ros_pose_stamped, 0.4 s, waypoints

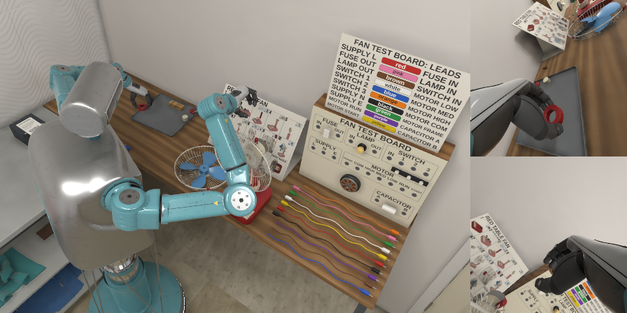R 548 -88 470, 53 1 -85, 76 45 47, 34, tips 15 23 125, 21 71 125, 4 71 126. L 393 590 92, 0 0 -100, -88 47 0, 39, tips 16 -19 124, 21 -72 126, 4 -73 125. Base. Camera -65 -920 1281, 40 58 -71, 84 -54 2
right_pose: {position: {x: 0.5484, y: -0.0876, z: 0.4700}, orientation: {x: 0.504, y: 0.819, z: 0.148, w: 0.230}}
right_gripper: {position: 0.0337}
right_thumb: {thumb_x: 0.0153, thumb_y: 0.0226, thumb_z: 0.1246}
right_index: {index_x: 0.0214, index_y: 0.0712, index_z: 0.1252}
right_middle: {middle_x: 0.0036, middle_y: 0.0713, middle_z: 0.1256}
left_pose: {position: {x: 0.3931, y: 0.5904, z: 0.0924}, orientation: {x: -0.514, y: 0.858, z: 0.003, w: 0.000}}
left_gripper: {position: 0.0388}
left_thumb: {thumb_x: 0.0157, thumb_y: -0.0190, thumb_z: 0.1241}
left_index: {index_x: 0.0212, index_y: -0.0722, index_z: 0.1256}
left_middle: {middle_x: 0.0035, middle_y: -0.0735, middle_z: 0.1253}
base: {forward: 0.0000, left: 0.0000, turn_left: 0.000}

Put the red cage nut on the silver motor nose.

right_pose: {position: {x: 0.5484, y: -0.0871, z: 0.4701}, orientation: {x: 0.504, y: 0.820, z: 0.148, w: 0.230}}
right_gripper: {position: 0.0340}
right_thumb: {thumb_x: 0.0154, thumb_y: 0.0225, thumb_z: 0.1247}
left_pose: {position: {x: 0.3936, y: 0.5912, z: 0.0940}, orientation: {x: -0.514, y: 0.858, z: 0.002, w: 0.000}}
left_gripper: {position: 0.0241}
left_thumb: {thumb_x: 0.0157, thumb_y: -0.0280, thumb_z: 0.1231}
left_index: {index_x: 0.0204, index_y: -0.0661, index_z: 0.1247}
left_middle: {middle_x: 0.0038, middle_y: -0.0688, middle_z: 0.1242}
base: {forward: 0.0000, left: -0.0001, turn_left: 0.000}
